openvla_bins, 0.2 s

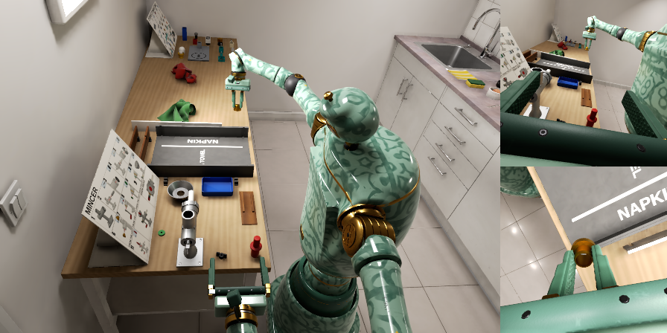R -59 -290 1579, -4 91 41, -99 -9 9, 23. L -30 236 813, -8 -65 76, 99 1 12, 110. Base. Camera 1811, 8 -76 -65

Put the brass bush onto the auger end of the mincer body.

127 130 83 109 125 125 0 128 128 128 128 128 128 255 128 128 128
